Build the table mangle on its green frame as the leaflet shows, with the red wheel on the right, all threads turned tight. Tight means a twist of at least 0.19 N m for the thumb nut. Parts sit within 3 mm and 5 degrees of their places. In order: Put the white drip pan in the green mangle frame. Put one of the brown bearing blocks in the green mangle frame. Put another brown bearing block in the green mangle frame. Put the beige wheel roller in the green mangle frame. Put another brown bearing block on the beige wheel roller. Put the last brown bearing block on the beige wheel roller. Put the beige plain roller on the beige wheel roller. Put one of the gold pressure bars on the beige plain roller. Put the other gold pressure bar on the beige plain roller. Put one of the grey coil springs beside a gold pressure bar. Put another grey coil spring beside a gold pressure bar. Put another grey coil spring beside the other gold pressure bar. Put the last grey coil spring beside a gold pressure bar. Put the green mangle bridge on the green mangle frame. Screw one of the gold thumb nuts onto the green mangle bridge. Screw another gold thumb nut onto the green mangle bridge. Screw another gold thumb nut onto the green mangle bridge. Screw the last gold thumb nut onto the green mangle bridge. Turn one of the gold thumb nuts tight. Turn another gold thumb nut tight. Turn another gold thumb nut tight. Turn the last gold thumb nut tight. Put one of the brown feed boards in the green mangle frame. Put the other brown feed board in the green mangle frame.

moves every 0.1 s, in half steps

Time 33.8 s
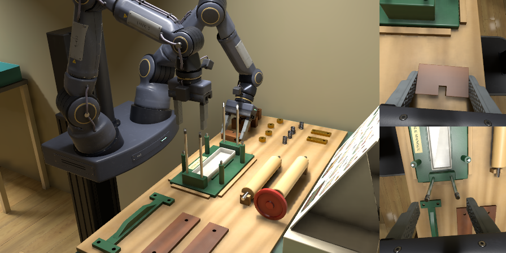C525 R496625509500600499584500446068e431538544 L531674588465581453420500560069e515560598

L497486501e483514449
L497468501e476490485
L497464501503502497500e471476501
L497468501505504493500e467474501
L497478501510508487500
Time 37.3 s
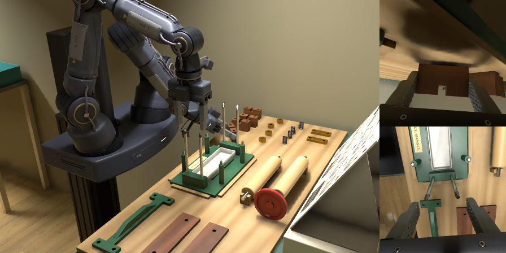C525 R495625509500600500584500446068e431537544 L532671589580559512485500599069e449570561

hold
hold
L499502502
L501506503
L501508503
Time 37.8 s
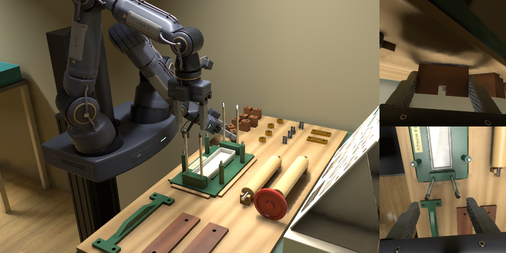C525 R495625509500600500584500446068e431537544 L532671589580559512485500599069e449571560

L499508502
hold
L499498502
hold
hold
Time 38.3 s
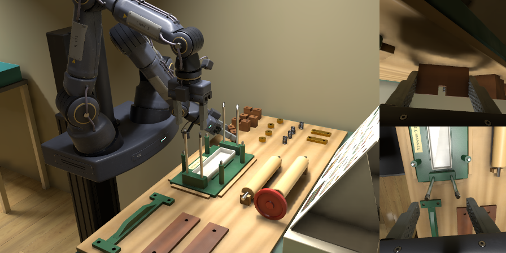C525 R495625509500600500584500446068e431537544 L533672589580559512485500599069e450571560

hold
hold
hold
L497500501500500500510
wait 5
L499496502
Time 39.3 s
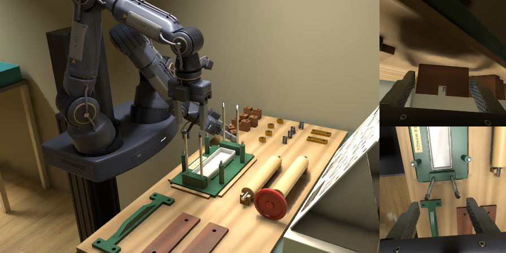C525 R495625509500600500584500446068e431537544 L532672589580559512485500599079e450571560

L499488502
L499478502
L499466502
L499458502
L499462502500498500500
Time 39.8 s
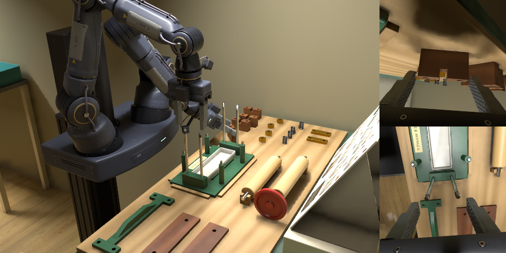C525 R495625509500600500584500446068e431537544 L533666589580559512485500599079e445566565

L499472502
L499486502
hold
L499498502
hold
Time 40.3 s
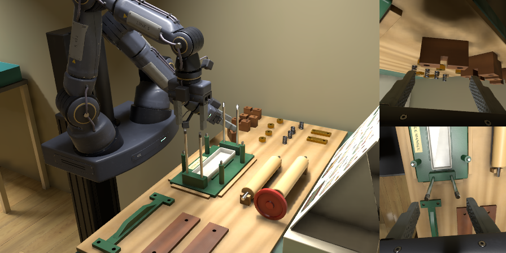C525 R496625509500600500584500446068e431538544 L533662589580559513485500599079e440565568

hold
L499500502499500506500
L499498502498500514500
L499498502497500523500
L499498502496502529500
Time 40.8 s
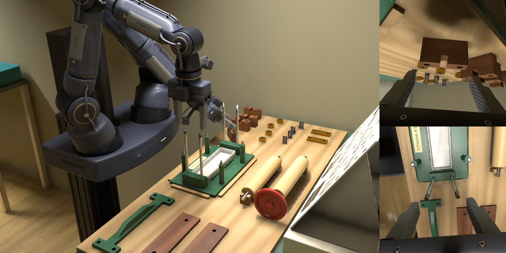C525 R495625509500600500584500446068e431537544 L532661589574567512485500599079e443560571

L499498502495500533500
L499496502494500534503
L497496501493500536500
L497496501494500534500
L497494501496500535500
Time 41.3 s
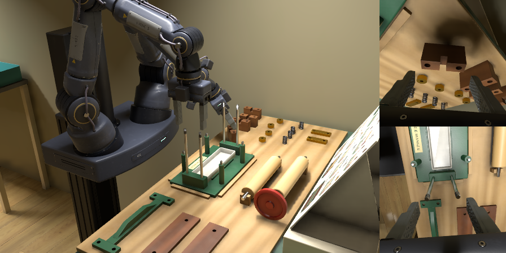C525 R495625509500600500584500446068e431537544 L532661589548587507485500599080e452552579

L497494501496500535503
L497494501494500534500
L497492501494500534500
L497492501496500535500
L495494502496500533500
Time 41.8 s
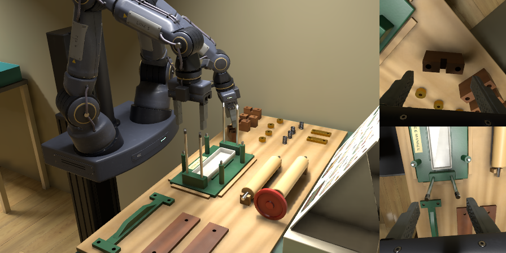C525 R496625509500600500584500446068e431537544 L532659589520598503485500599083e464549581

L495494502496498535500
L496494500496500535503
L496494500494500534500
L497494501494500534500e565512502
L497496501494500534500
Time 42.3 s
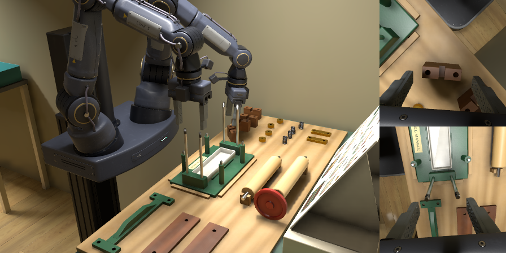C525 R496625509500600500584500446068e431537544 L531658589484599498485500599086e481550583

L496498500494500534500
L496502500495500533500
L497508501495500531500
L497516501498500521500
L497520501497500512500
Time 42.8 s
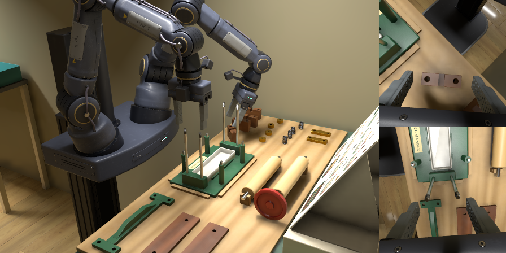C525 R496625509500600500584500446068e431537544 L531659589457590494485500599086e497556583

L496514500
L497504501
hold
hold
L500518500
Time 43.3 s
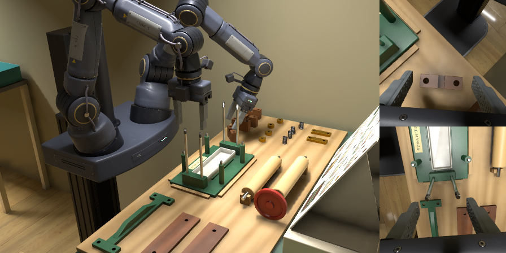C525 R495625509500600500584500446068e431537544 L531661589455589493485500599086e499557583

L501538498
L500544500502498501500e520530478
L497538501
L497522501501500498500
hold
